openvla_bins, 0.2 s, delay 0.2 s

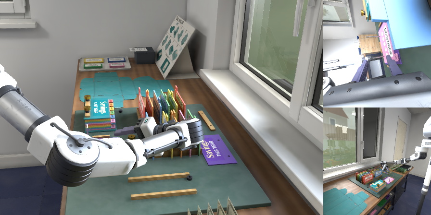R -116 101 1084, -88 15 45, 37 82 44, 52. Base. Camera 627, 2 -92 -40

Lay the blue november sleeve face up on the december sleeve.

134 113 127 134 140 101 70 128 128 128
